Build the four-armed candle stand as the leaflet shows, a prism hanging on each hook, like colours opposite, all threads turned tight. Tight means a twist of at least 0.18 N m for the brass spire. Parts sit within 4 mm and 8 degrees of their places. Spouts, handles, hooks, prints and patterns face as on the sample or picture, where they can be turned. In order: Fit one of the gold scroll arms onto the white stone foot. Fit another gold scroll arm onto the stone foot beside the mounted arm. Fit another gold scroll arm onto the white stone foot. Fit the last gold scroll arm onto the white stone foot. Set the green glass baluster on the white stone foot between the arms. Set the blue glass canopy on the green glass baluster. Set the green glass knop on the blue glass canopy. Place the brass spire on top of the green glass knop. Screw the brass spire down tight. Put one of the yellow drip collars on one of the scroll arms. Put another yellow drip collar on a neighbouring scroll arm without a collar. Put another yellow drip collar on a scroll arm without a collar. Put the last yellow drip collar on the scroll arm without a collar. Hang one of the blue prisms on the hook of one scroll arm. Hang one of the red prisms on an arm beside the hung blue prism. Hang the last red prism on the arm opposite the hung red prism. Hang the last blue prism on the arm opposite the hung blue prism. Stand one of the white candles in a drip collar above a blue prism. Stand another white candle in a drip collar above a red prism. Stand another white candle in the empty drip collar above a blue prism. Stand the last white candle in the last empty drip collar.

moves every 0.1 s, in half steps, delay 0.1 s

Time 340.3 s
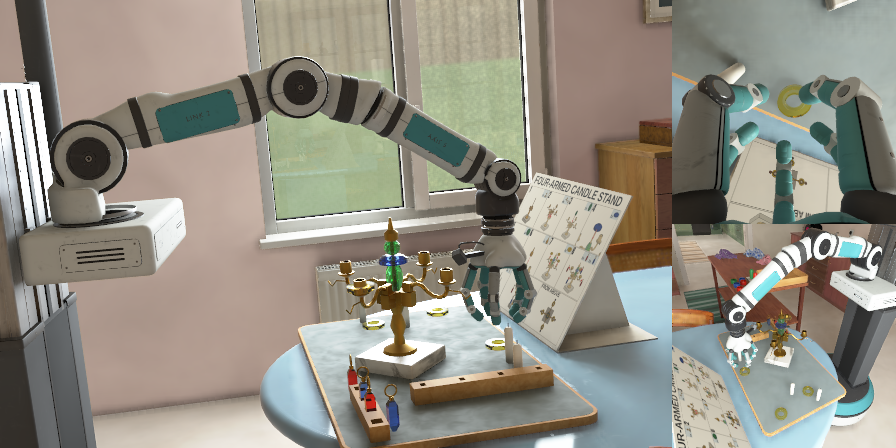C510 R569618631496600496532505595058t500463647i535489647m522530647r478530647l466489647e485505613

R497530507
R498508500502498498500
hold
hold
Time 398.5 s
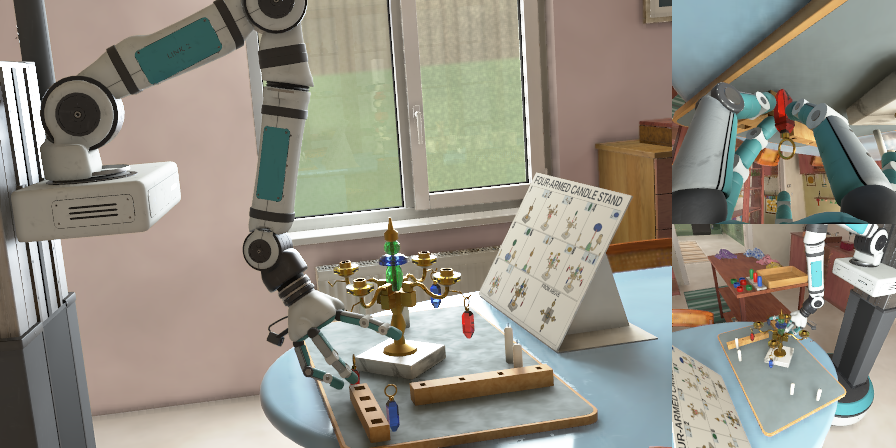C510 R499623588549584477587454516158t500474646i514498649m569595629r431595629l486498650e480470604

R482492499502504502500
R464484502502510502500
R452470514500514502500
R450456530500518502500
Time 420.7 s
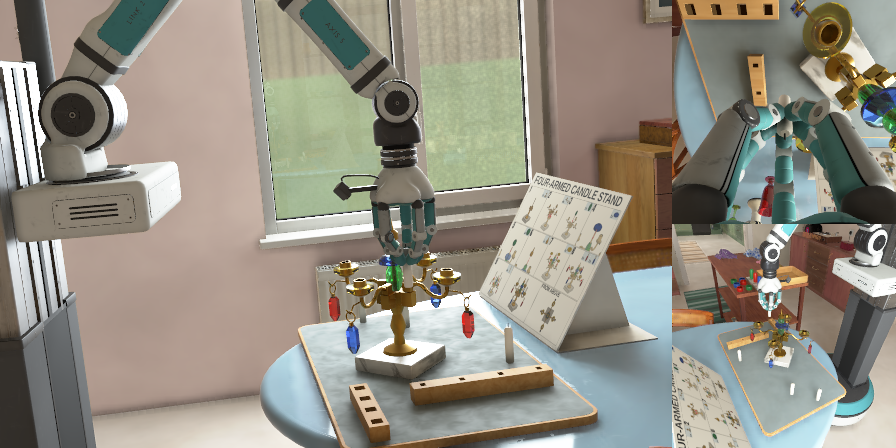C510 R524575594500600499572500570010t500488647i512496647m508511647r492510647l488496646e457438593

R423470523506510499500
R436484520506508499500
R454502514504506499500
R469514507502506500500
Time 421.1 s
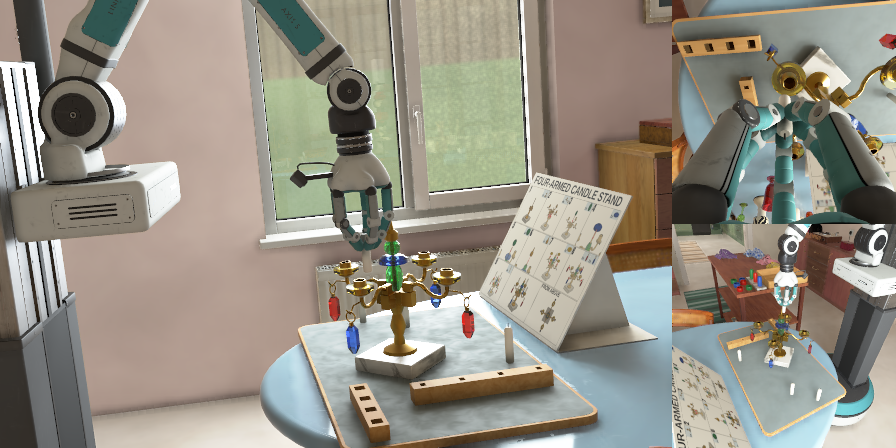C510 R508570599502600502576497565010t500488647i512496647m508511647r492510647l488496646e443429594

R484512503
hold
R498498498t500512493i488504493l509503495
hold
hold
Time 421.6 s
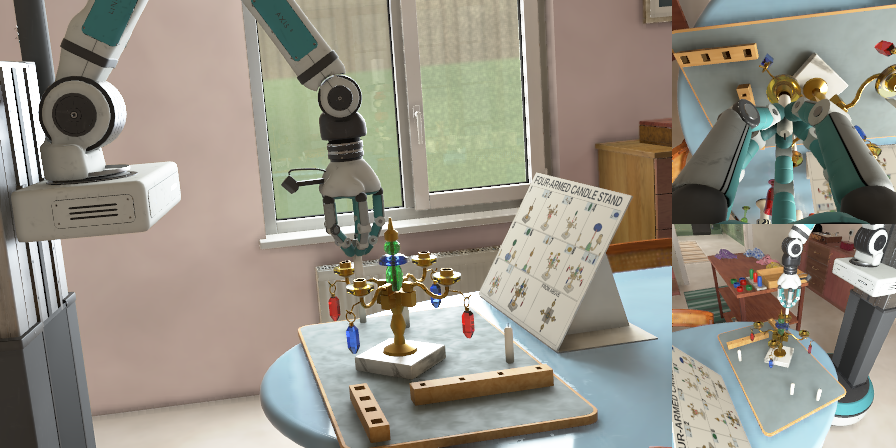C510 R506572600502600503577496563010t500488647i512496647m508511647r492511647l488496646e442429595

R498502498
R498504498502500498500
R498508498
R497510496
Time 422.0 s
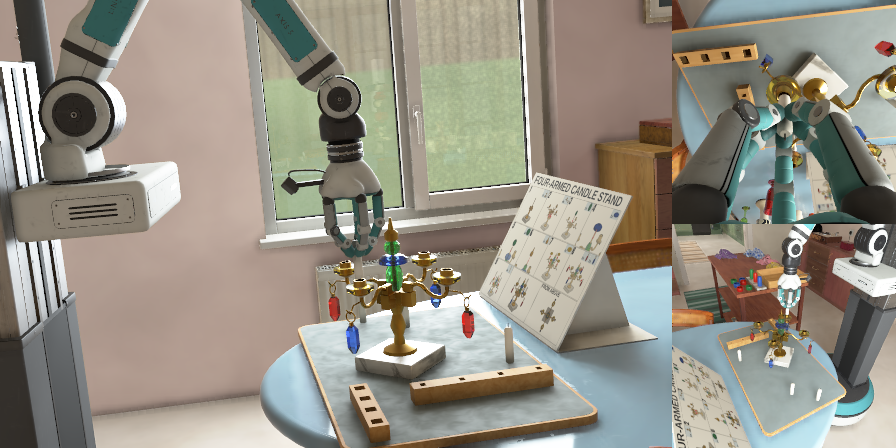C510 R505573600503600503577496563010t500488647i512496647m508511647r492511647l488496646e443429595

R497514496502500498500
R495518497504500497500
R495522497
R497528496502500500500
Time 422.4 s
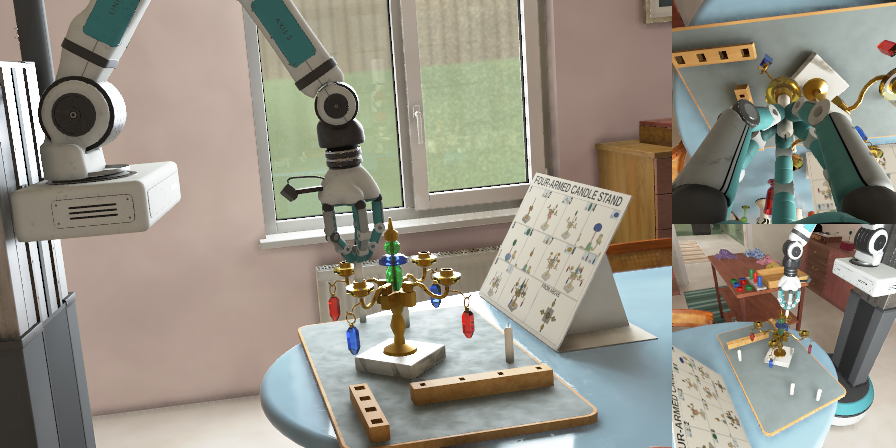C510 R505576600504600504577494563010t500488647i512496647m508512647r492511647l488496646e444430594

R498530498
R498532498t500509495r509488492l511503493
R496528501
hold
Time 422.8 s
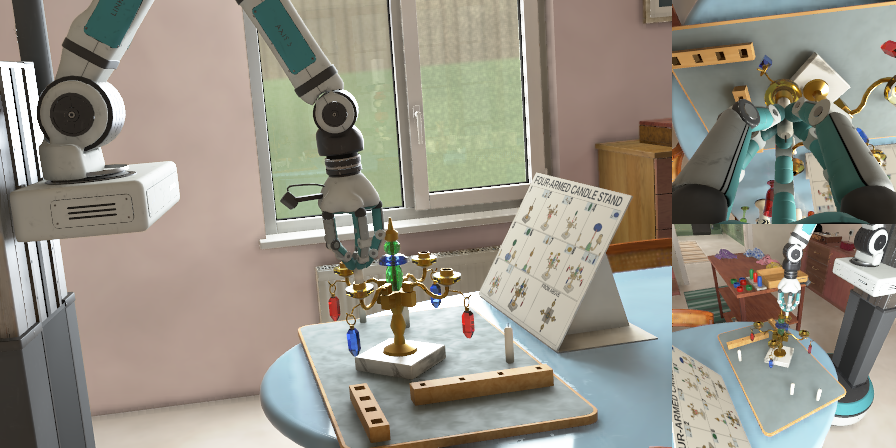C510 R505579599505600505577493563010t500489646i512497646m507512647r492511647l488497646e447431594

hold
R498516498
hold
hold
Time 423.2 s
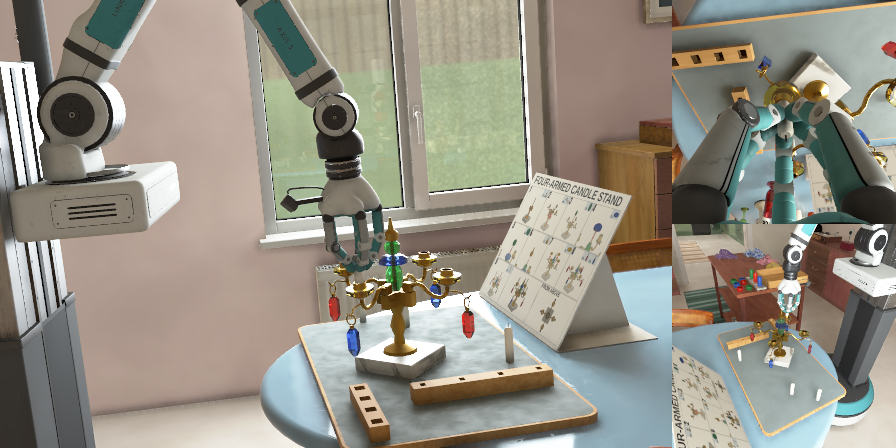C510 R505579600505600505577493563010t500488646i512497646m508512647r492511647l488496646e447431594

R498520498t500511494i486504491m491486490r510486490l513504492
R497524496502500500500t500513493i483505489m489483488r512484488l516505490
R497522496i482505489
R498518498502500502500t500514492m488483488r512483487
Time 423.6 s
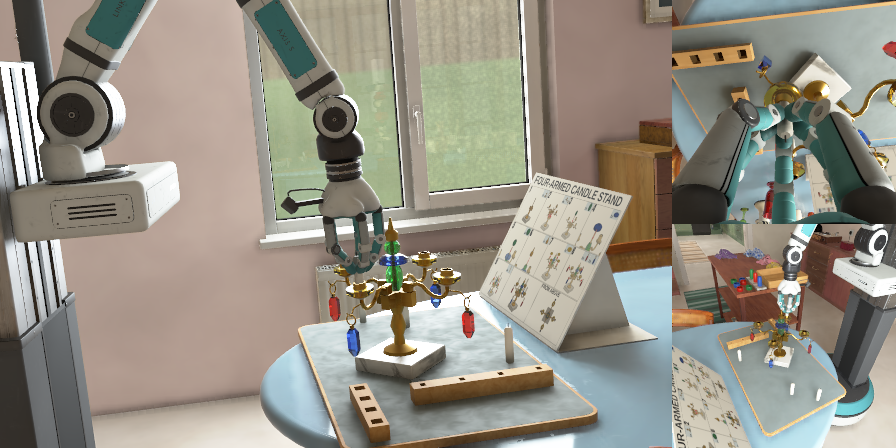C510 R505580599506600506577492563009t500489646i512496646m508511647r492510647l489496645e448432594

R496520499l516505490
hold
hold
hold
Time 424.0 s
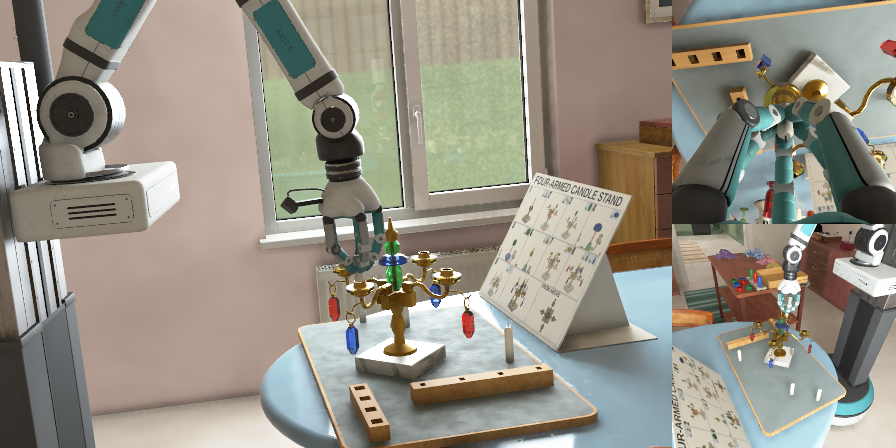C510 R505580599506600507577491563009t500489646i512496646m508511647r492510647l489497645e448432593

hold
R498520498t500513493i483505490m489484489r512484489
R498508502t500506497i492503496m494492495r506492495l508502496
R501498508t500499500i499500500m500499500r500499500l500500501
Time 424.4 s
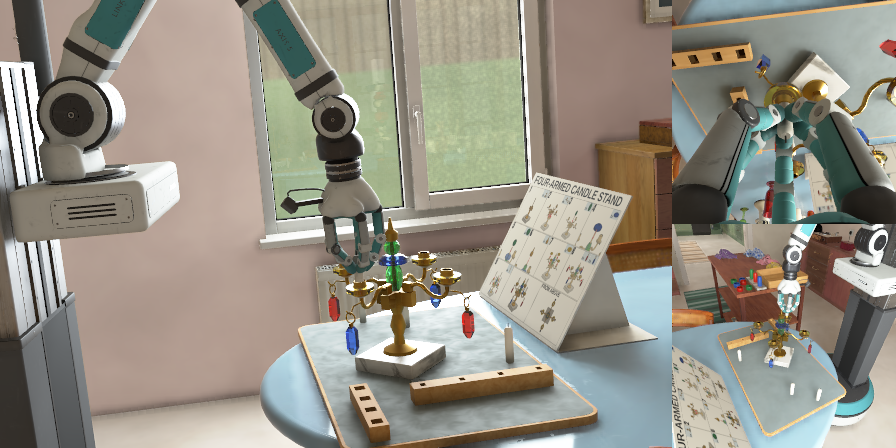C510 R506580599506600507577491563009t500489646i512496646m508511647r492510647l489497645e448432593

R501496506i500500499m500501500r500500499l499500500
Ri500500499r500501499
Rt500500499i500500499m500501499l500500499
Rt500499499i501500499m501501499r500501499l499500499
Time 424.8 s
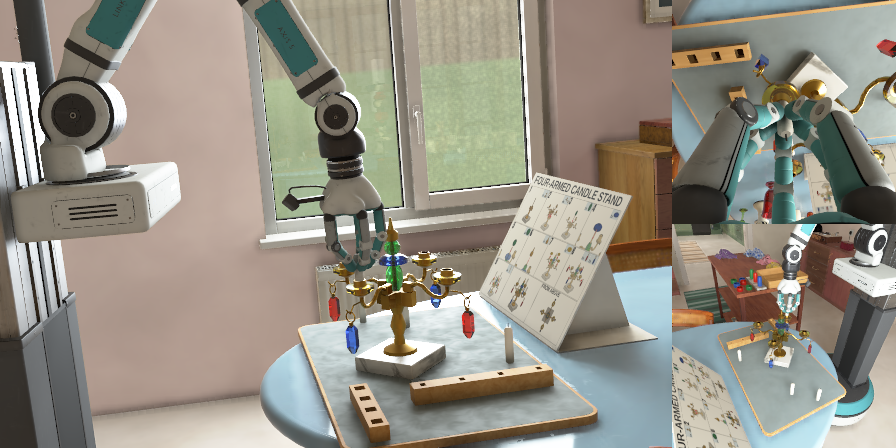C510 R506579600505600507577492563013t500487647i514495646m508513647r491512647l487496646e447431594

Rt500494500i505499500m503504500r497505500l495499500
Rt500493500i506498500m503503500l493498500
Ri504499501r498503500
R498494498t500498500l497499501
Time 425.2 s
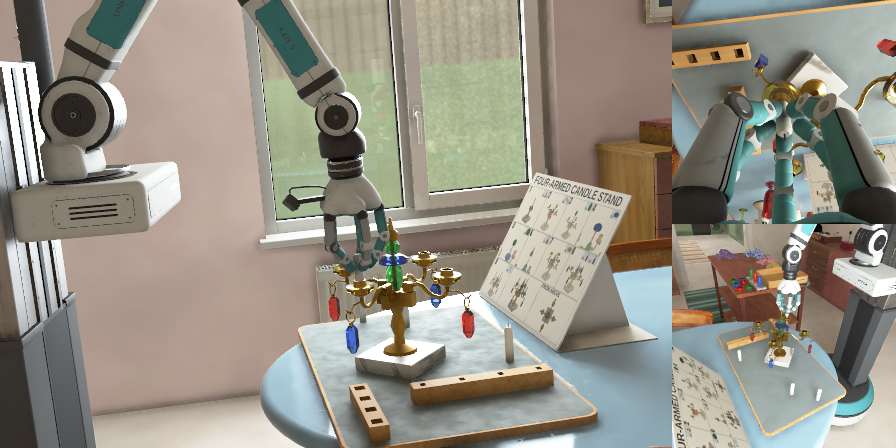C510 R506579601505600507577492563023t500480646i518494646m511516647r489516647l482494646e447431594

R497470496
R497450494l500500501
R499446494500502500500
R508454497
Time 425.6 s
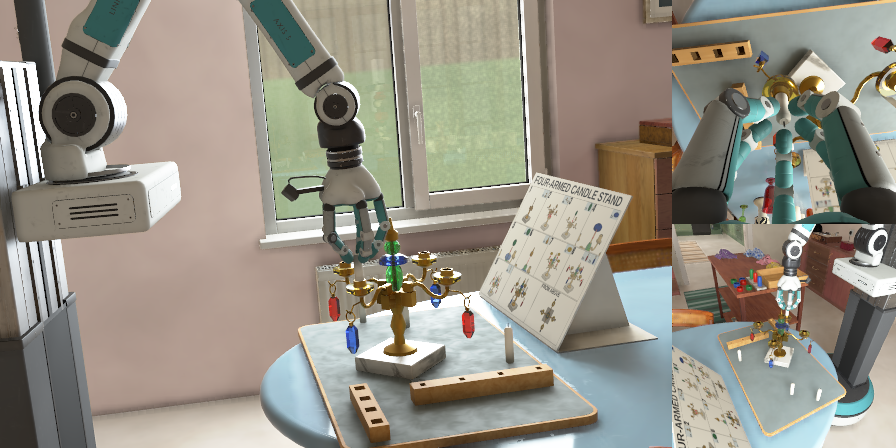C510 R506573600505600507577492563024t500479646i519494647m512516647r488516646l480494647e442429594

R527468502498506502500
R548480506498510502500
R571496513498514502500
R586508518498516502500
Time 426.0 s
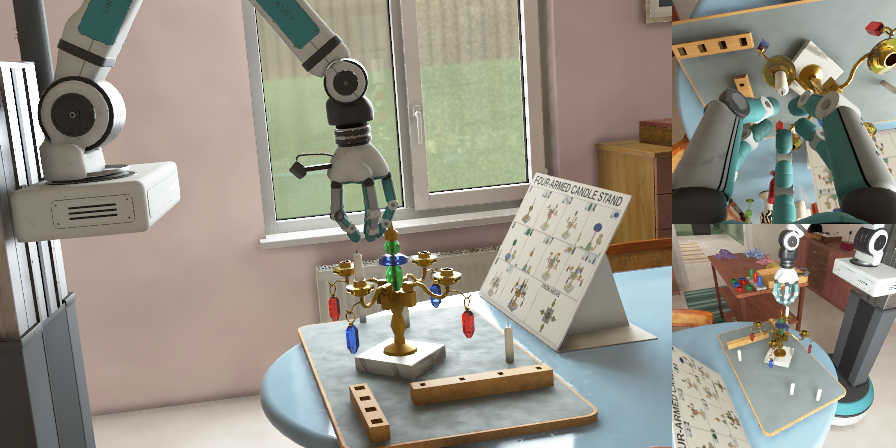C510 R512566601504600506580493559024t500479646i519494647m512516647r488516646l480494647e441428594

R593520521498516502500
R593526521498516502500
R592532519498516500500
R590536520498514500500
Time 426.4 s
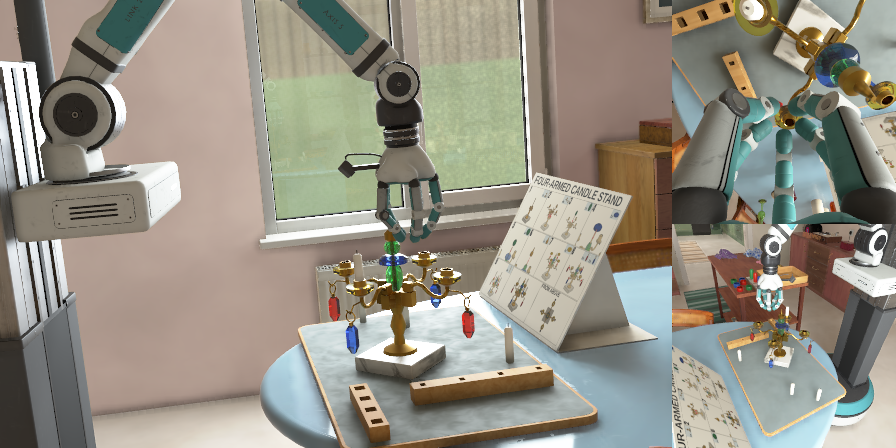C510 R535571606502600503588497548024t500479646i519494647m512516647r488516646l480494647e460441597

R588540520500514500500
R586544518500514500500
R584550517498512500500
R578556516498512498500
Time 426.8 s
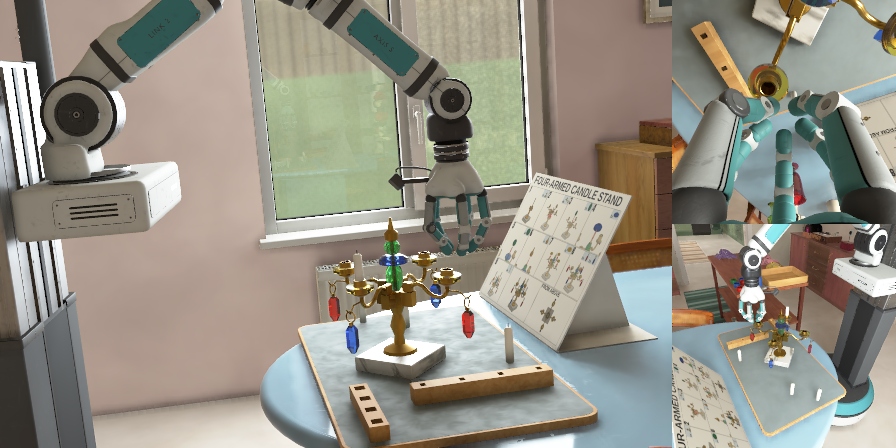C510 R555580610501600502592499538024t500479646i519494647m512516647r488516646l480494647e475459600

R563566512500512498500
R548574508500510500500
R531580503498508500500
R518582501498508498500
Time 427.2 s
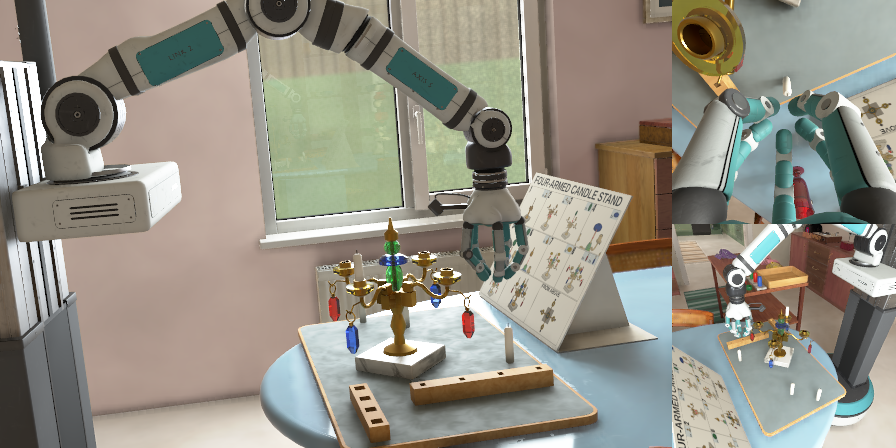C510 R568596613499600501595500530024t500479646i519494647m512516647r488516646l480494647e484479602

R510570498500506498500
R504552497
R500526498500502498500
hold
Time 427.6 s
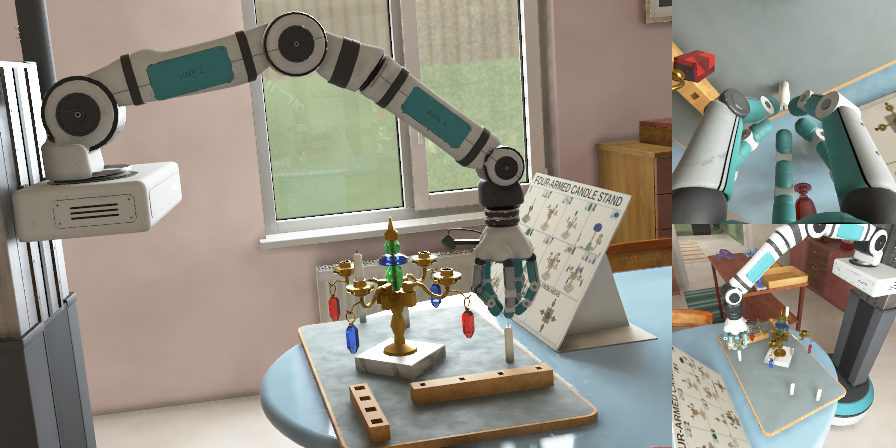C510 R570610613499600500596501527024t500479646i519494647m512516647r488516646l480494647e487489603

hold
hold
R500522498502500500500
R499546496
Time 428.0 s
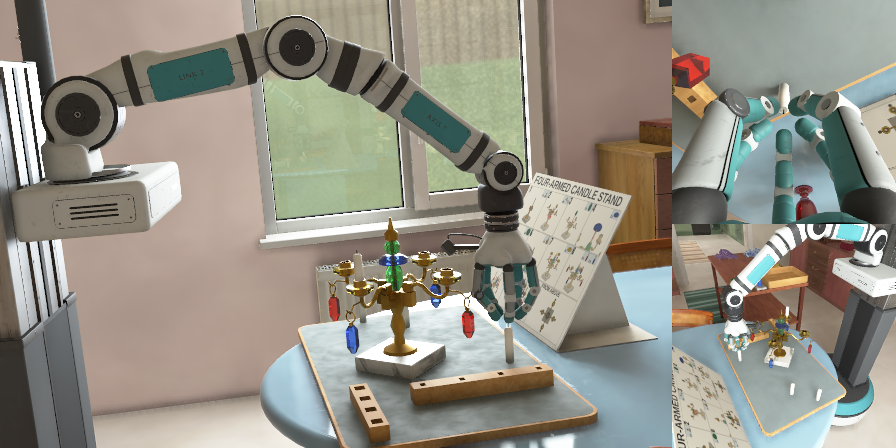C510 R570610613500600500596500526024t500479646i519494647m512516647r488516646l480494647e487488603

R499550496
R500534498
R496518499
hold
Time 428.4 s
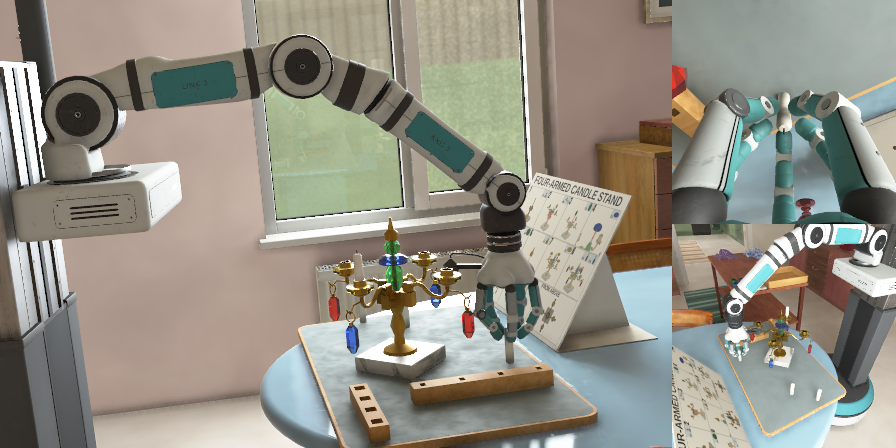C510 R570620613500600500596500526024t500479646i519494647m512516647r488516646l480494647e488497603

hold
hold
Rt500501500i498500500m499498500r501499500l502500500
Rt500505500i495501500m497495500r503496500l505502500
Rl505502500
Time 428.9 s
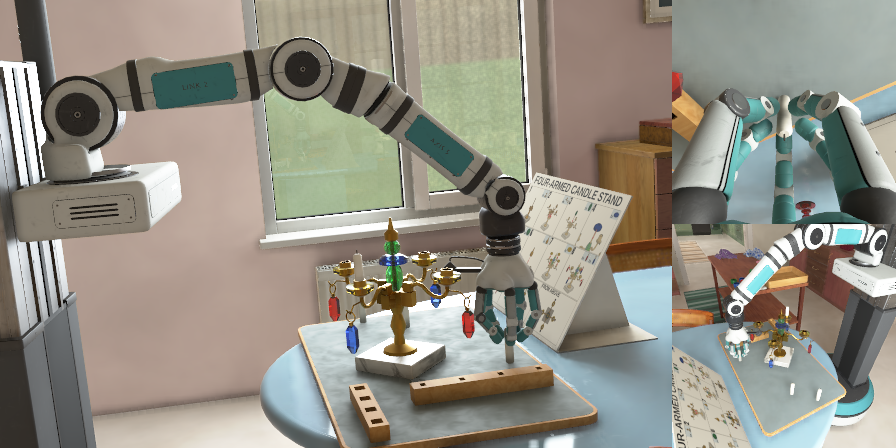C510 R570621613500600500596500526023t500480646i519494647m511515647r489515646l481494647e488497603

Rt500505500i494502499m496495499r503496500l506502499
Rt500505500i494502499m496495499r503496500l506502499
Rt500505500i495502500m496495500r503496500l505501500
Rt500501499i498501499m498498499r501498499l503500499
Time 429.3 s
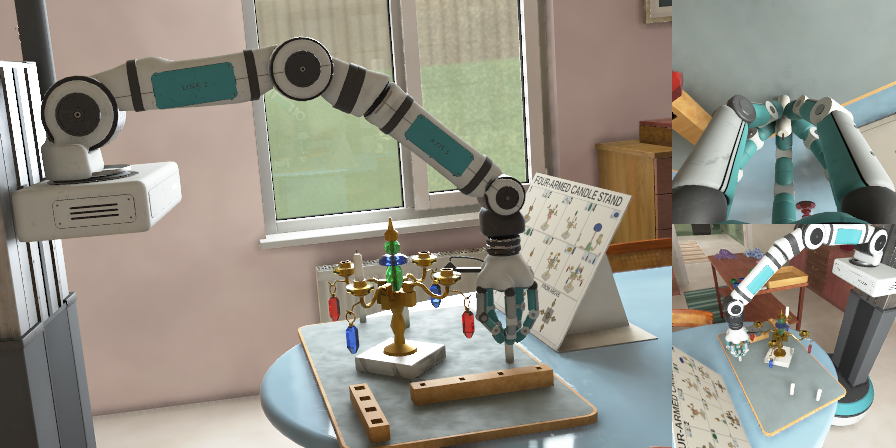C510 R570621613500600500596500526012t500486647i513496647m508511648r492512647l486496647e488497603

Rt500504497i494502496m495494495r504494496l507502496
Rt500508495i489503492m493490491r507491492l512504492
R500498498t500509495i488504492m492489492r508490492l513504492
R500494498i489504493r507491493l512504492
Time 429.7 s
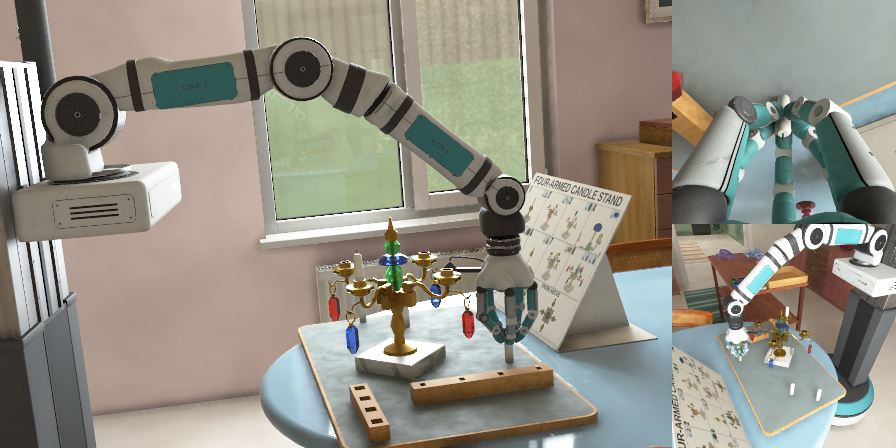C510 R570621613500600500596500526010t500486646i512496646m507510647r492510646l487496647e488497603

R498476498m493490493
R498452498
R495424495503502504500
R489404492505504505500
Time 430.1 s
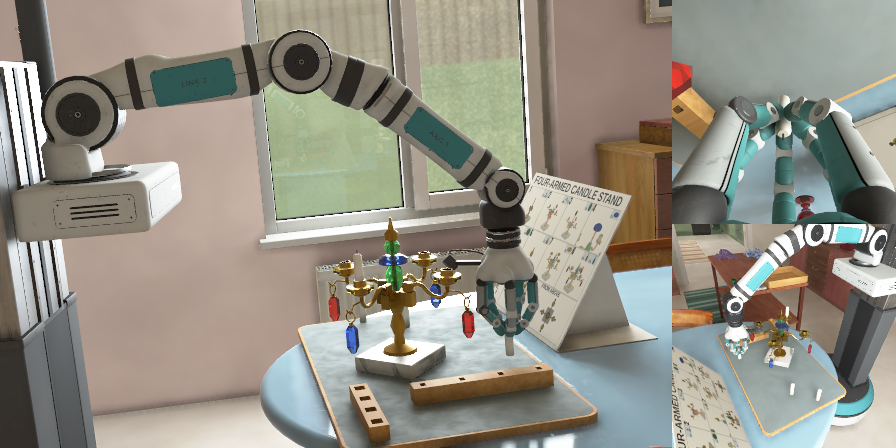C510 R570616613500600500596500526010t500486646i512496646m508510646r493510646l487496646e488493602

R482394487505502505500
R471392484503502504500
R461394482
R453398483
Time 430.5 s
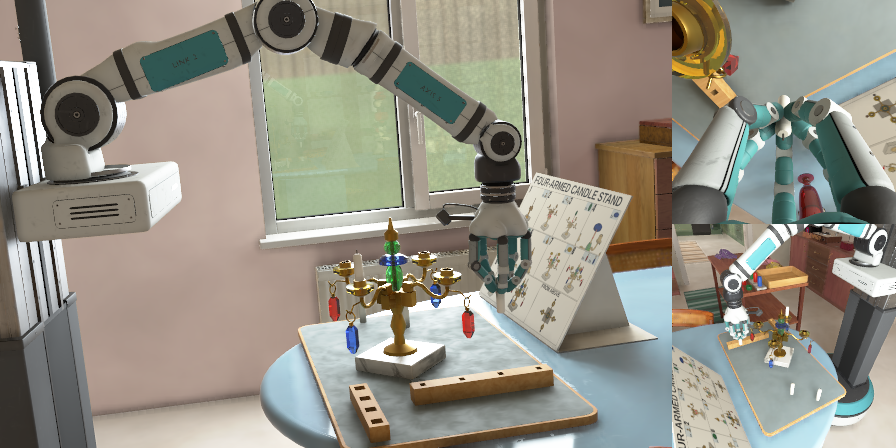C510 R565591610497600503597502524010t500486646i512496646m508510646r493510646l487496646e481469600

R445408485
R439422486
R439446486498498500500
R442470489
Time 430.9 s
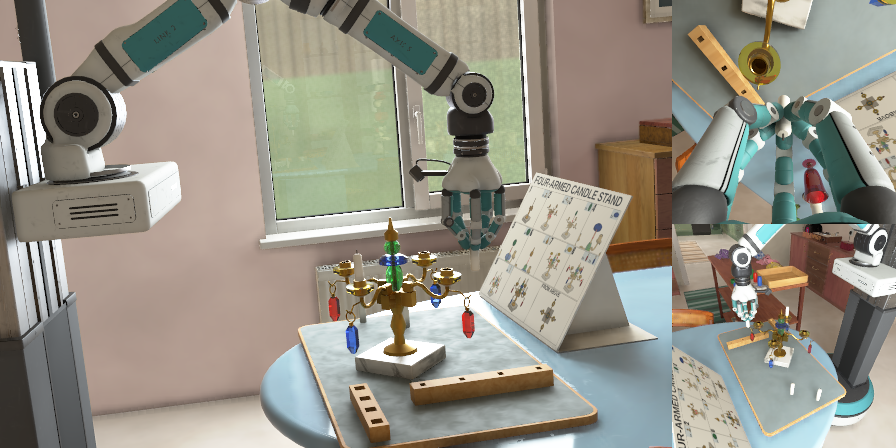C510 R553573607498600503597501524010t500486646i512496646m508510646r493510646l487496646e469451598

R454494491500500502500
R466510493
R483510495
R493502497
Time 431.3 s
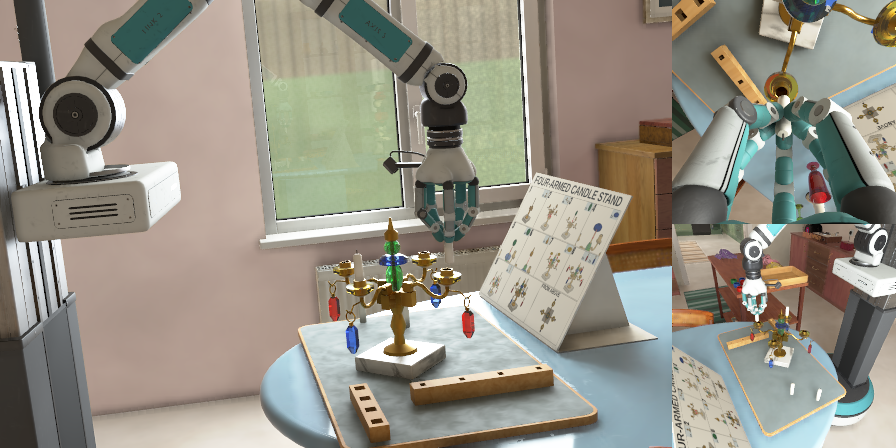C510 R545572606497600503597502525010t500486646i512496646m508510646r493510646l487496646e466447598

hold
hold
R498502498500500502500
R498506500498500502500
R498508498r505491494l512503493
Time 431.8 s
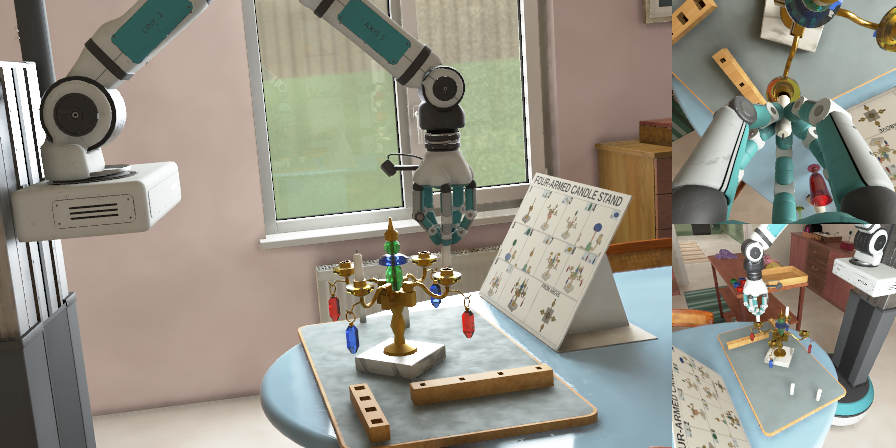C510 R544573606496600503597503525010t500486646i512496646m508510646r493510646l487496646e466447597

R498510498
R499514496503500504500
R501518496
R499524496503500504500
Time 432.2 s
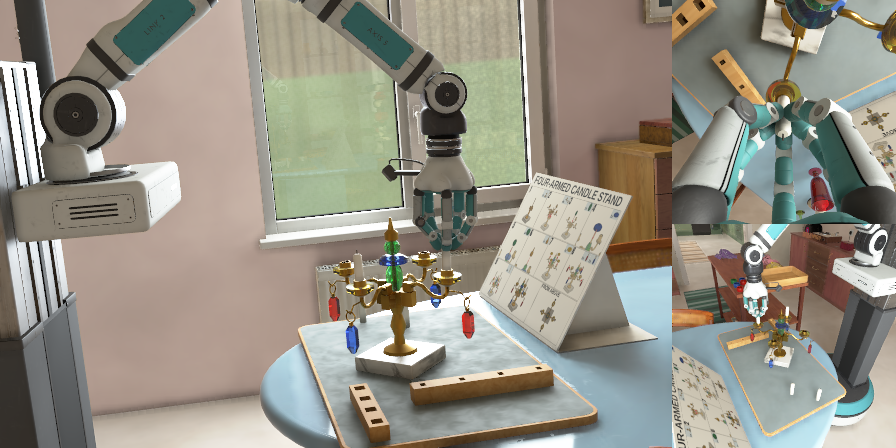C510 R545575606494600503597505525010t500486646i512496646m507510646r492510646l487496646e468450597

R496528499
R496534499
R494536499m493490493r507491494
R494532499
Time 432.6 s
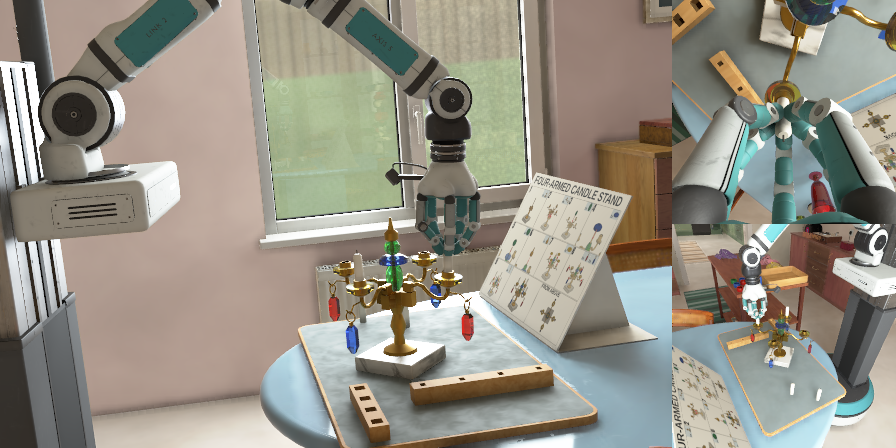C510 R545578606494600504597505525009t500487646i512496645m507510646r493510645l487496646e470452597

hold
hold
R492526499
Rt500509495i487504493m491488492r508489493l513504493
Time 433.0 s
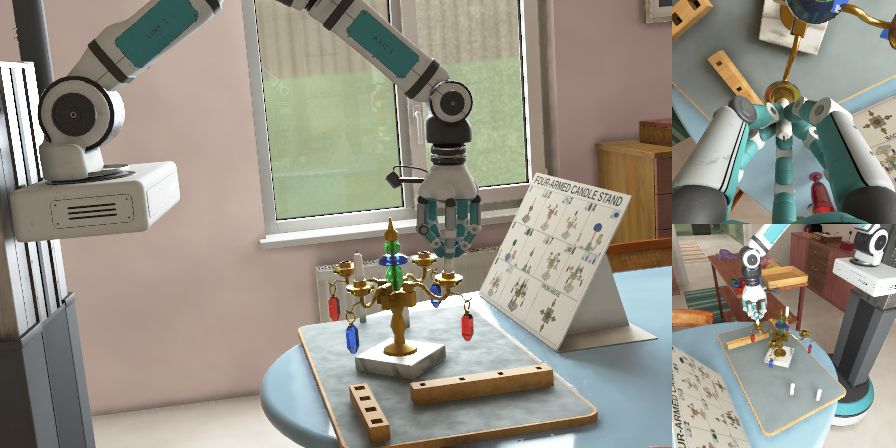C510 R545578606494600504597505525009t500487646i512496645m507510646r493510645l488496645e470452597

R494532499t500511494i484505491m489486490r510486491l516505491
R494538499503500504500i484505490m489486489r510486490l517505490
R493540497t500511494
R493538497
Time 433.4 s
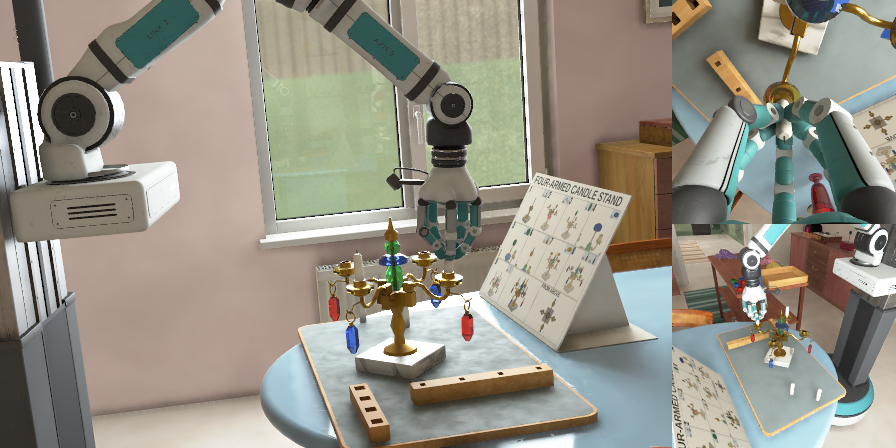C510 R545580606493600505597505525009t500487645i512496645m507510646r493510645l488496645e471453597

R494534499
R492530499500500502500
hold
hold
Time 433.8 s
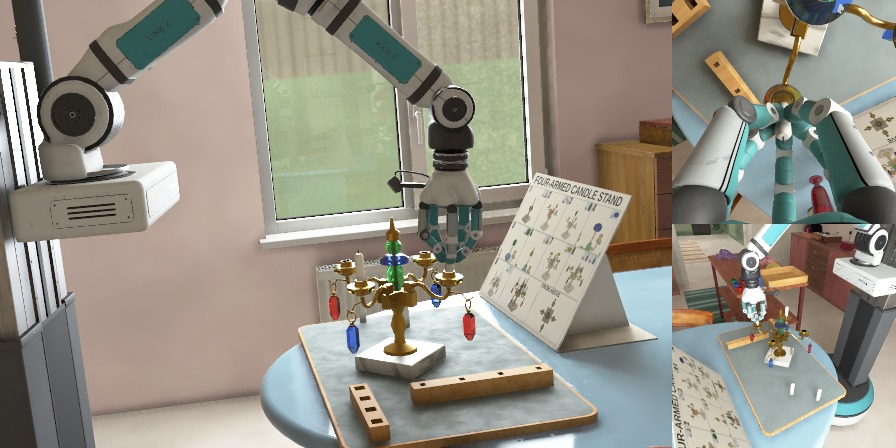C510 R545581606493600505597505525009t500487645i512496645m507509645r493510645l488496645e472454597

hold
hold
R487514504t500507496i489504494m493491494r507491494l511503494
R483498507t500502499i497501499m498498499r502498499l503501499
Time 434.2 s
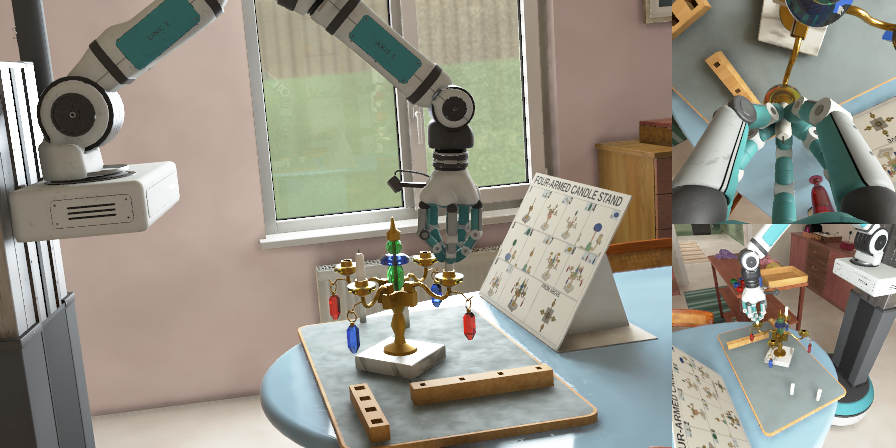C510 R545580606493600505597505525009t500487645i512496645m507509645r493510645l488496645e471453597

R488498504t500500499i500500499m499500500r499500500l499500500
Rt500499500i500500499m500500499
Ri501500499m501500499r500500499l500499499
Rt500499500i501499500m501500499
